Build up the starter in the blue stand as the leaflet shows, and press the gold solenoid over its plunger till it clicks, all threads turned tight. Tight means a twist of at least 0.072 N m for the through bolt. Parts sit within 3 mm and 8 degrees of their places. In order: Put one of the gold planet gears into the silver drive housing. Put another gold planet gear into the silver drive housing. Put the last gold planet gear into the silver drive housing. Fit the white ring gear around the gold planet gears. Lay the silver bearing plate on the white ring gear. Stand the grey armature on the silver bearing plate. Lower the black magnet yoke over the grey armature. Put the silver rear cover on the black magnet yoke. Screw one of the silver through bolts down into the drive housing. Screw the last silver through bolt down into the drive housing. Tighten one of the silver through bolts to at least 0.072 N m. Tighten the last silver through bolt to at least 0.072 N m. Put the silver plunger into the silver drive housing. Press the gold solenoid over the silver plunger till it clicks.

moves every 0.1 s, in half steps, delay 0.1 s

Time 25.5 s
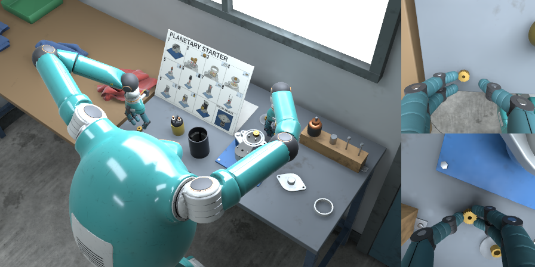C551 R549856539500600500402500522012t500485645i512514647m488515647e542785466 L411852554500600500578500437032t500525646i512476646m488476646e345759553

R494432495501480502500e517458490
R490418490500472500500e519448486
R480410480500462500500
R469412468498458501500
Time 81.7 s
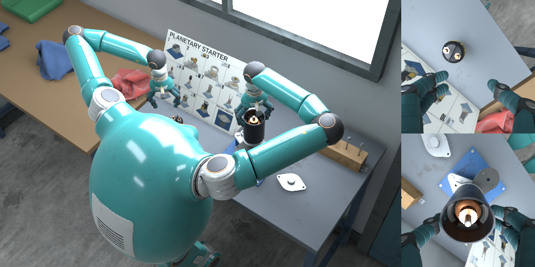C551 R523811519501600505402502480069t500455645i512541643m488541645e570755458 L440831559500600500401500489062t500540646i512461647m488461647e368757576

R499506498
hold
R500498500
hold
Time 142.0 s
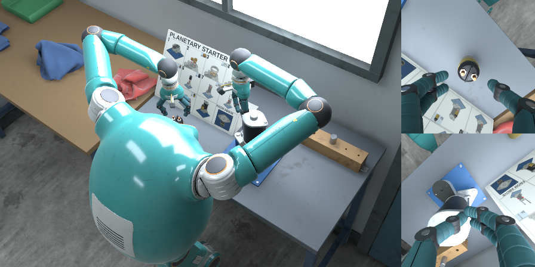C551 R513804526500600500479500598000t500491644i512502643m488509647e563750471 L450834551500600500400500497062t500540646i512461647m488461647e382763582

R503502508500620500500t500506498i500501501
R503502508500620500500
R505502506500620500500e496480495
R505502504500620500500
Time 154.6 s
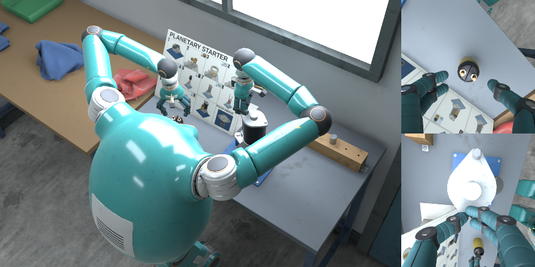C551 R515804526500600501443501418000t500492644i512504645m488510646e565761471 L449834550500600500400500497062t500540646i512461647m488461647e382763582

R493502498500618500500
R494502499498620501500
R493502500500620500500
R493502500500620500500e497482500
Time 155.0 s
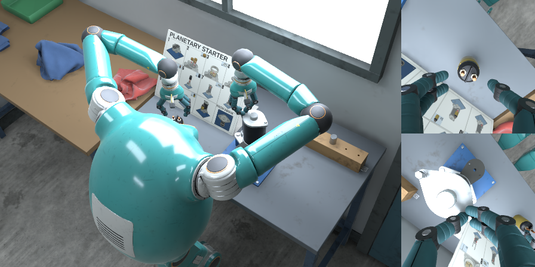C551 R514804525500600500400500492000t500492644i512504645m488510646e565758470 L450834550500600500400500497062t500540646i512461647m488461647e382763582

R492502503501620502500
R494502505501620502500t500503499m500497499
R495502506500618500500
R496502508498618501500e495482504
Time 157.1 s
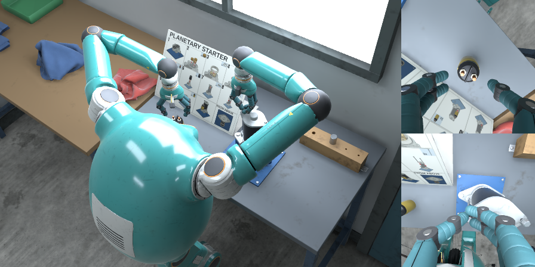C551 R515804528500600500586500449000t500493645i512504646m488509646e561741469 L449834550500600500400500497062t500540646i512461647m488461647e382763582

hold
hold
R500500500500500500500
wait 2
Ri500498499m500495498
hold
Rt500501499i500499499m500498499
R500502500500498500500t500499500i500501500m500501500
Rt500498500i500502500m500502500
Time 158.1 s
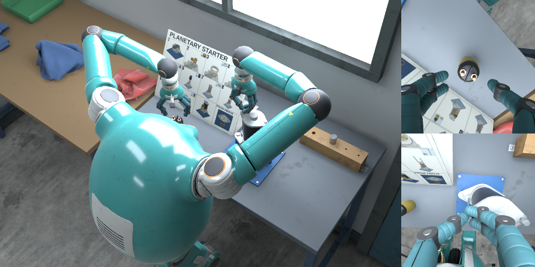C551 R515804528500600500586500449000t500493645i512503645m488509646e561741469 L450834551500600500400500497062t500540646i512461647m488461647e382763582

Rt500497500i500504500m500503500
Rt500496500i500505500m500504500
Rt500493500i500508501m500506500
Ri500508501m500504500
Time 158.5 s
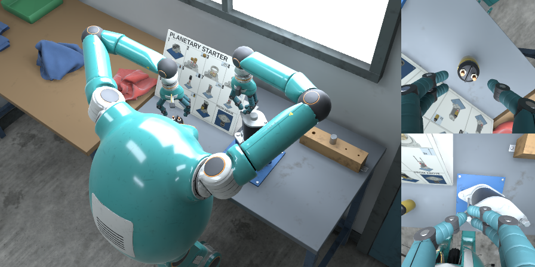C551 R515804528500600500586500450004t500489645i512507645m488512646e561741469 L449834551500600500400500497062t500540646i512461647m488461647e382763582

Rt500496501i500506501m500502500
hold
hold
R498500501502468499500
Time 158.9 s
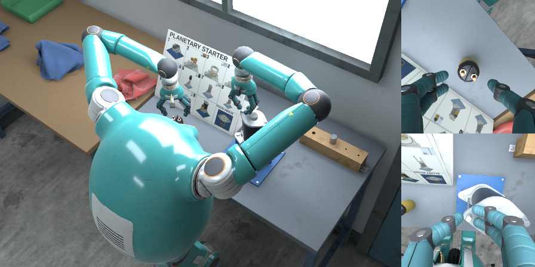C551 R515804528500600500586500450014t500484645i512514646m488515646e561741469 L449834551500600500400500497062t500540646i512461647m488461647e382763582

R497500502502422499500
R494502502500392500500
R494502499500382500500
R494500499500380500500e502514503
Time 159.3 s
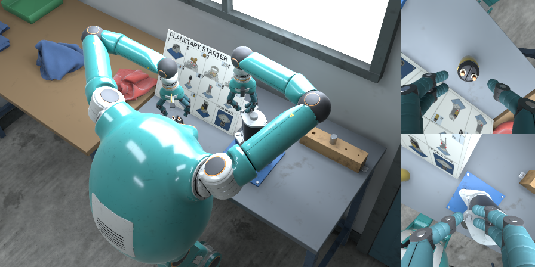C551 R514804528500600501600500506014t500484646i512514646m488515646e562744470 L449834551500600500400500497062t500540646i512461647m488461647e382763582

R495500496500380500500
R495500496500380500500
R496502495500380500500
R499500496500380500500e504514502
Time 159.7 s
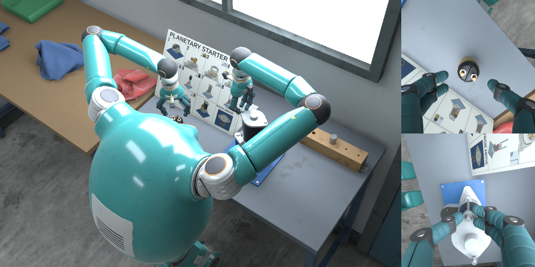C551 R513804527500600501558499582014t500484646i512514646m488515646e562748471 L449834550500600500400500497062t500540646i512461647m488461647e382763582

R499500496500382500500
R501500494500382500500
R501498494500380500500
R501500494500380500500e503514498
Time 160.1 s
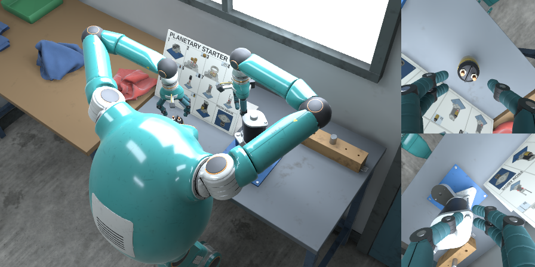C551 R513804526500600501474499597014t500484646i512514646m488515646e563752471 L449834551500600500400500497062t500540646i512461647m488461647e382763582

R504500495500380500500
R505500496500380500500
R505504496500380500500
R504500499500380500500e504510499
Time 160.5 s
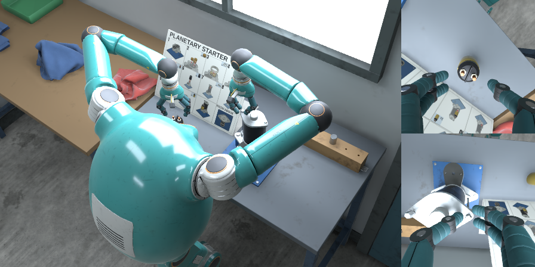C551 R514804525500600500409500540014t500484646i512514646m488515646e564755470 L449834550500600500400500497062t500540646i512461647m488461647e382763582

R506500501500380500500
R506500501500382500500
R506500501502382499500t500501500
R505500504502380499500t500505500i500496500m500496500
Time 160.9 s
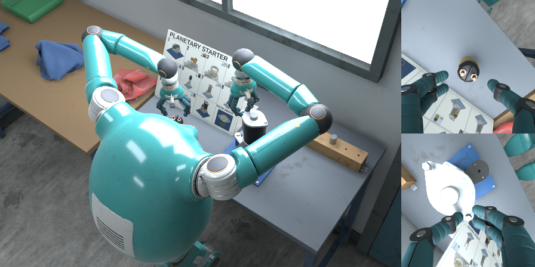C551 R515804525500600500411500455014t500484646i512514646m488515646e565758471 L449834551500600500400500497062t500540646i512461647m488461647e382763582

R504500505500380500500t500505500e500508503
R502502506500380500500t500505500i500496500m500495500
R502500506500380500500t500505500i500496500m500495500
R502502506500380500500t500505500i500496500m500498500
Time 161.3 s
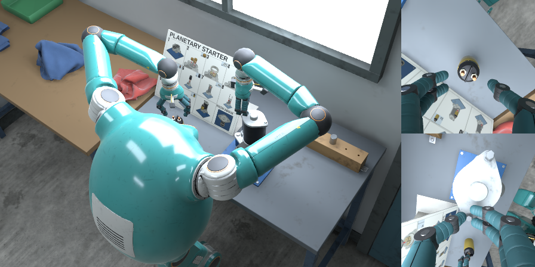C551 R515805526500600501479501402005t500489646i512511646m488511647e565761471 L449834551500600500400500497062t500540646i512461647m488461647e382763582

R499502506500382500500t500500499i500496500m500501500
R498502504500412500500t500499500i500496501e498504504
R498502501500458500500t500504499i500499500m500497499
R502500499502520499500t500508497i500497498m500493498
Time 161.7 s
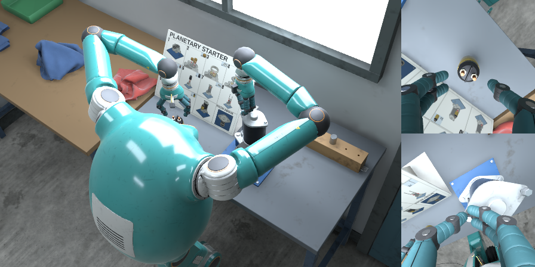C551 R515805527500600500548500412002t500490645i512506647m488512647e564764473 L450834551500600500400500497062t500540646i512461647m488461647e382763582

R502500496500578500500t500512495i500495496m500490496
R501500494500610500500t500510495i500496497
R500502493500618500500t500504499i500500499m500494498
R498502494500618500500i500501501e502484493
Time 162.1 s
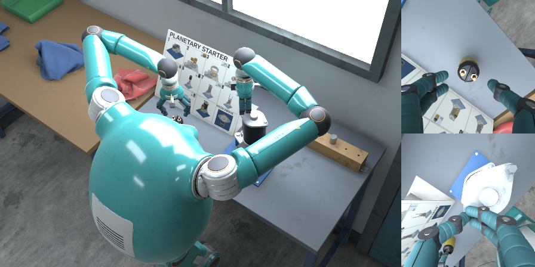C551 R515804526500600501493501400000t500495644i512504644m488509646e564762472 L450834551500600500400500497062t500540646i512461647m488461647e382763582

R496502495498620501500m500496499
R495502494498620501500
R494504495500620500500
R493504498500620500500
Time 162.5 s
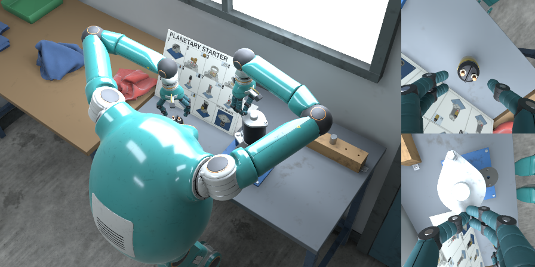C551 R515804525500600501418501443000t500494645i512505645m488509646e565759471 L450834550500600500400500497062t500540646i512461647m488461647e382763582

R492504499498618501500e497482500
R491504501498618501500
R492504503500620500500
R494504505500620500500
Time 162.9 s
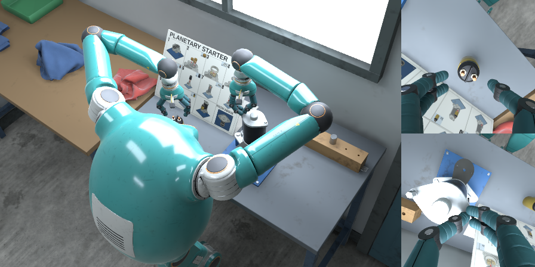C551 R514804525500600500404500527000t500494645i512505645m488509646e565756470 L450834550500600500400500497062t500540646i512461647m488461647e382763582

R492504506500620500500
R493502508501620502500e494482502
R496502508501620502500e496480501
R499504508500618500500e496484501
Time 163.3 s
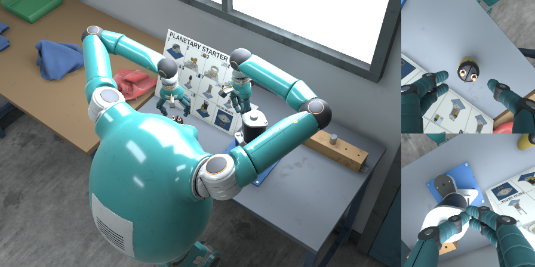C551 R513804525500600501460500592000t500494645i512505645m488508646e564753471 L450834550500600500400500497062t500540646i512461647m488461647e382763582

R500504510500618500500t500504498m500498499
R501504509500620500500
R503504508501620502500t500505498
R503504508500620500500e498480497
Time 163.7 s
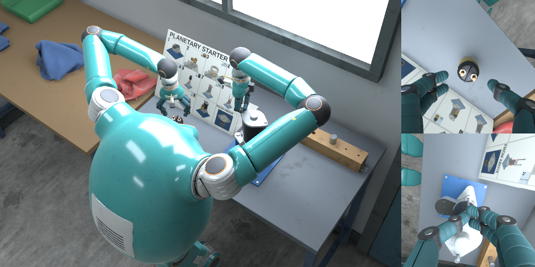C551 R513804527500600500546499589000t500494645i512505645m488508645e563750471 L449834550500600500400500497062t500540646i512461647m488461647e382763582

R505504506500620500500e496476495
R506504505500620500500i500499499m500497499
R508504504500620500500
R507504502500620500500
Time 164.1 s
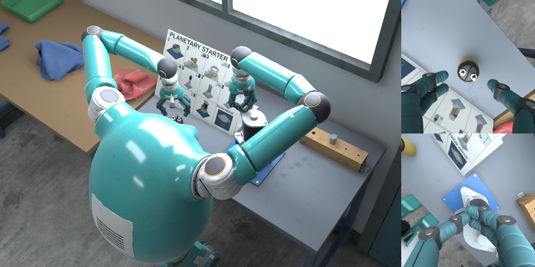C551 R514804528500600500598500521000t500495645i512505645m488508646e562746470 L449834550500600500400500497062t500540646i512461647m488461647e382763582

R507504500500620500500i500499500
R504504499500588500500e498484494
R502504499500540500500
R500504500500510500500
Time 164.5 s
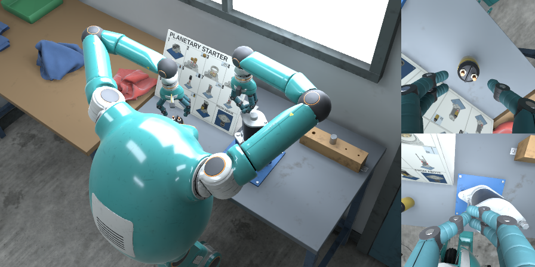C551 R515804528500600501587500451000t500496644i512506646m488508646e561742469 L450834550500600500400500497062t500540646i512461647m488461647e382763582

hold
R500500500500500500500
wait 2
Ri500498499m500497499
Rt500504498i500497499m500496499
Rt500503498i500498499m500497499
R500504500t500498500i500502500m500501500
Rt500491501i500508501m500506501
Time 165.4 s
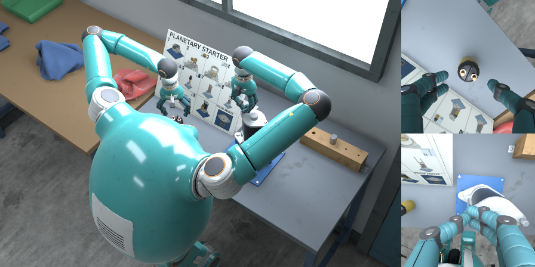C551 R515804528500600501586500449000t500496644i512505645m488507646e561742469 L450834551500600500400500497062t500540646i512461647m488461647e382763582

Rt500488501i500510501m500508501
Rt500488501i500508501m500508501
Rt500493501
Rt500498500m500501500
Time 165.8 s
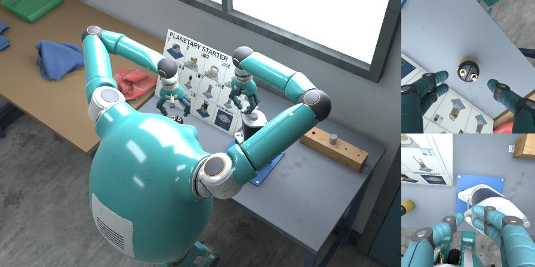C551 R515804528500600501586500449013t500484645i512514646m488515646e561742469 L449834551500600500400500497062t500540646i512461647m488461647e382763582

hold
R498496501500478500500t500501500
R496490501500432500500
R494484502500398500500
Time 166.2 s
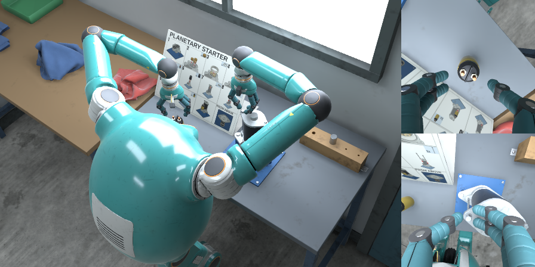C551 R515804528500600501592500461014t500484645i512515646m488515646e561742469 L450834551500600500400500497062t500540646i512461647m488461647e382763582

R496478501500386500500
R496478498500384500500e501504502
R498484494500384500500
R503490490500384500500
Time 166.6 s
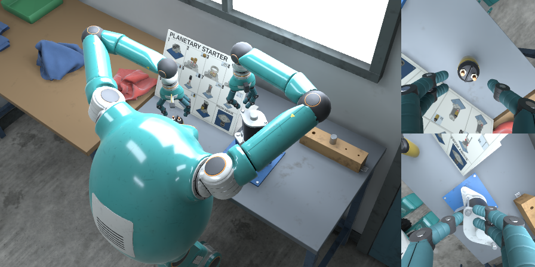C551 R514799528500600501591499543014t500484645i512515646m488515646e562744470 L450834551500600500400500497062t500540646i512461647m488461647e382763582

R512496486500384500500
R517500483500384500500
R521502477500384500500e517516475
R526500474500384500500e518514470
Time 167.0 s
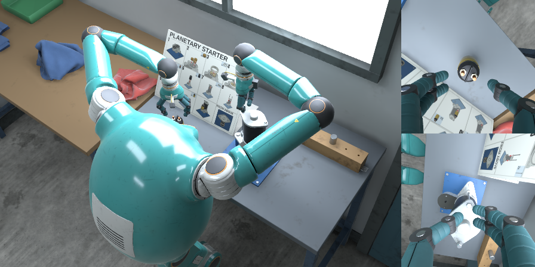C551 R516799524500600501527499596014t500484645i512515646m488515646e564748468 L450834551500600500400500497062t500540646i512461647m488461647e382763582

R529500472500384500500e521516467
R532504472500384500500e521520467
R534500472500384500500
R536496474500384500500
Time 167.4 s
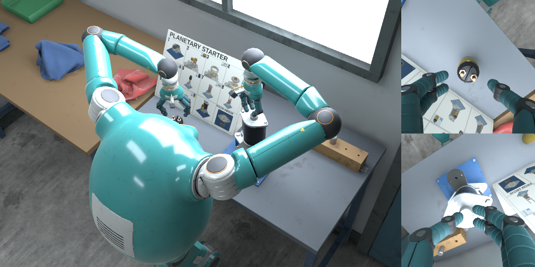C551 R522799518500600501445499583014t500484645i512515646m488515646e568752461 L450834551500600500400500497062t500540646i512461647m488461647e382763582

R534502475499384498500
R532502476500384497500
R530500480500382500500e510512470
R525500484500384500500e508510474
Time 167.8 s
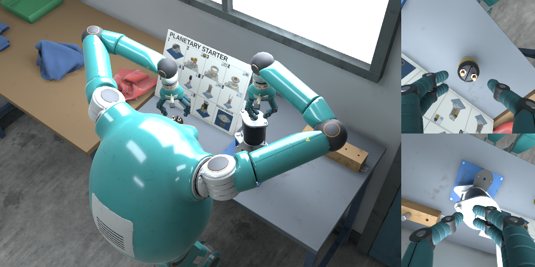C551 R530799513500600501401500512014t500484645i512515646m488515646e572756454 L449834551500600500400500497062t500540646i512461647m488461647e382763582

R522500489500384500500e507512482
R517502493500384500500e503500488
R510502500500382500500e501492492
R505504504502382499500e500502500
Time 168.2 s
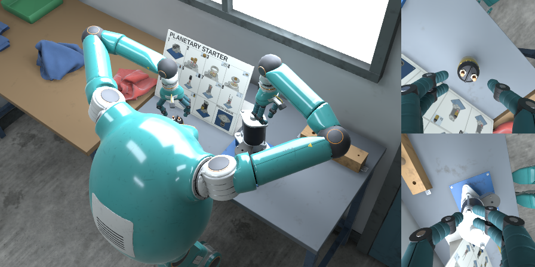C551 R534799511500600501426500433014t500484645i512515646m488515646e573758449 L450834551500600500400500497062t500540646i512461647m488461647e382763582

R504518505500384500500
R502524506500384500500t500504500i500495500m500496500
R499524506502384499500e500522507
R498520504502406499500t500505500i500495500m500496500e500514503
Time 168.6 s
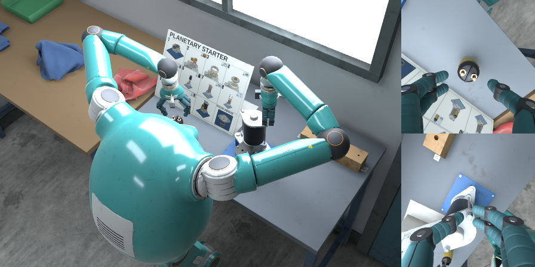C551 R535802512500600501503501400011t500486645i512513647m488513646e574761450 L450834551500600500400500497062t500540646i512461647m488461647e382763582

R501512502500450500500t500505500i500495500m500496500
R501504502t500504500i500495500m500501500
Rt500499500i500495500
Rt500502499i500499499m500497499
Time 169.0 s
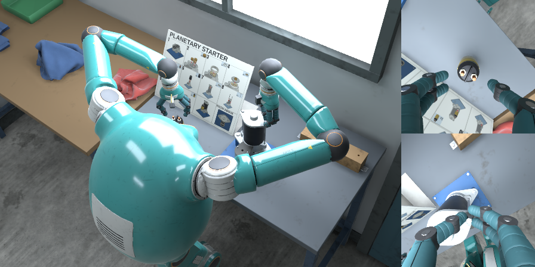C551 R534804512500600501535501406003t500490646i512507647m488513647e574763450 L449834550500600500400500497062t500540646i512461647m488461647e382763582

Rt500505498i500498498m500493498
R499500498500522500500t500509496i500496497m500491497
R500500497500568500500t500509496m500491497
R501500494500604500500t500506497i500498499m500493497
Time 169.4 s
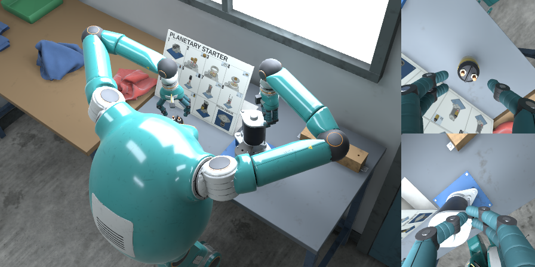C551 R535805512500600501523501403000t500491645i512504644m488512647e574763450 L450834550500600500400500497062t500540646i512461647m488461647e382763582

R498500494500618500500t500504499i500500501m500493498
R496500495500620500500t500505498m500492497e501484494
R496500495500620500500t500506497i500499499
R495500496498620501500t500508497i500498499m500491497
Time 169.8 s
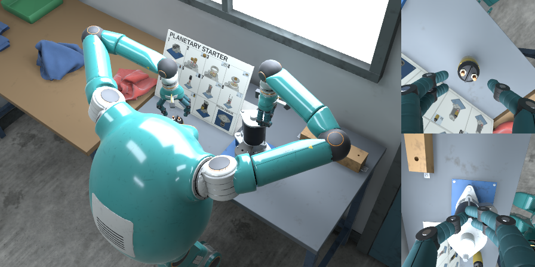C551 R534805511500600501441501419000t500492645i512504645m488512646e574761449 L450834550500600500400500497062t500540646i512461647m488461647e382763582

R493498498498620501500t500508496i500497498
R492500499500620500500e497484500
R493500500500620500500i500498499
R492500503500618500500
